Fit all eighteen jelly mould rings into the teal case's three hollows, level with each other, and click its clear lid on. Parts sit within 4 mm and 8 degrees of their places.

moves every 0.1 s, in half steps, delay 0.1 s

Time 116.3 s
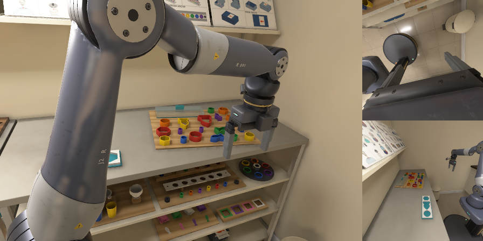C526 R549582371500600500592500539110e481502325

hold
B501498500
B502492500
B505483500
B507475500
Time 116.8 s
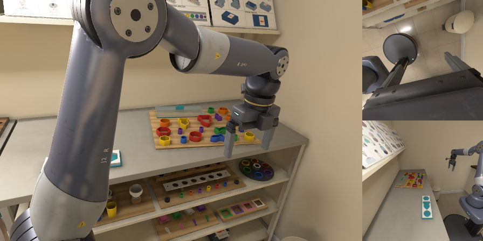C526 R551582372500600500592500539110e482502326

B509467500
R502500501 B511460499
B513453499
B515448499
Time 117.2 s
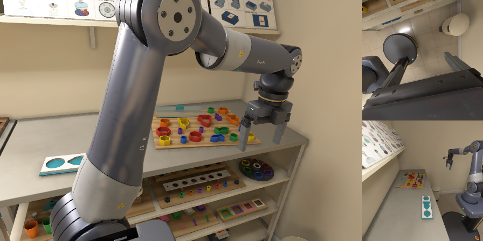C526 R564582382500600500592500538110e493502335

B516443500
B517439500
B518435499
B519434499
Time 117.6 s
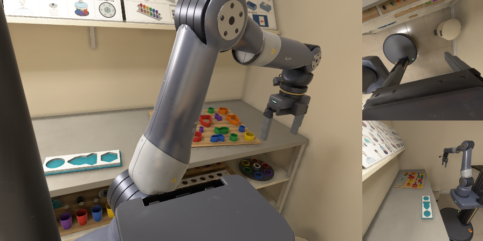C526 R585582399500600500592500538110e513502351

B519432499
B519432499
B519434500
B518436500
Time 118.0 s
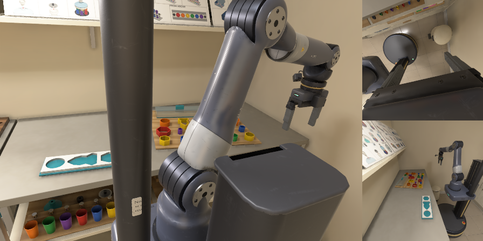C526 R609582418500600500593501538110e537502370

B517440499
B516444499
B515448500
B513455500
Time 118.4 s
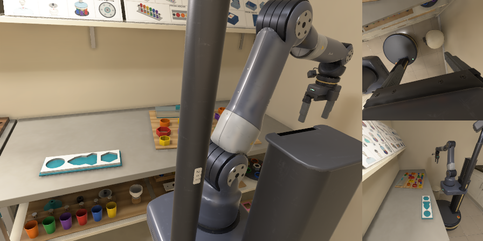C526 R630582435500600500593501538110e559502387

B511461499
B508469499
B506477500
B504485500
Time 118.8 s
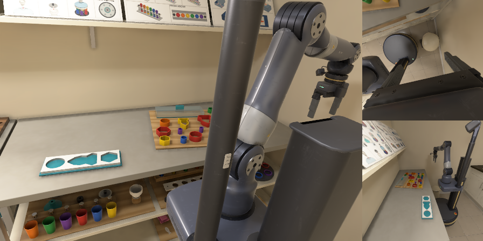C526 R643582445500600499593501538110e573502398

B502493500
hold
hold
R494500505500498500461
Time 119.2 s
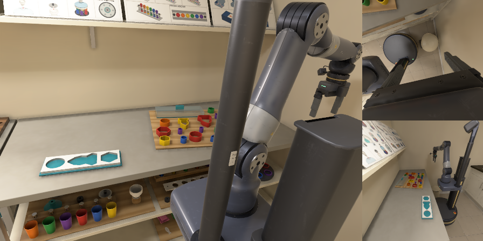C526 R645582446500600500593500538110e576502401

R488504516500492500500
R468510539500482500500
R450516560500474500500
R430524583500464500500
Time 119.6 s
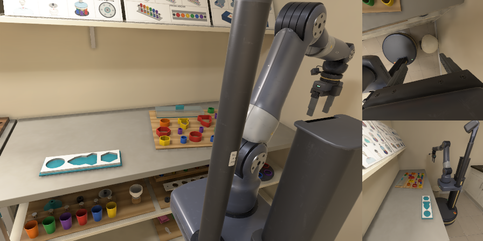C526 R640583452500600499589501546082e575502402

R419530597500456500500
R414538603500454500500
R414542603502454501500
R414548603502452501500
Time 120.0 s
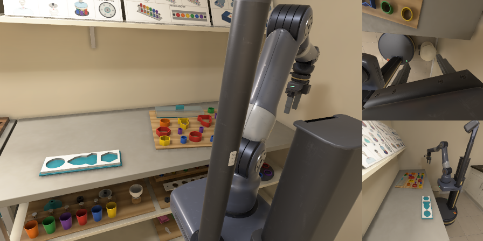C526 R623590473500600499570501572071e573503410

R414550603502452501500
R413554605502454501500
R413556605503454500500
R414556603503454500500
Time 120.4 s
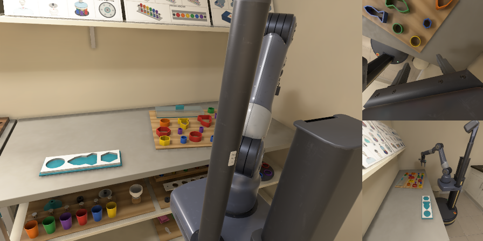C526 R604602495500600499540501591071e571509423

R415556606502452501500
R416556605502452501500
R414554603502454501500
R416550602502454501500
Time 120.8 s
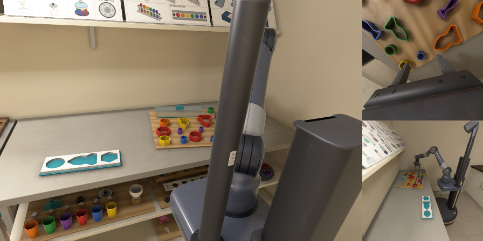C526 R586614518500600499506501600071e566519441

R417548603503454500500
R426544592503458500500
R434540581502464501500
R456532555502476501500
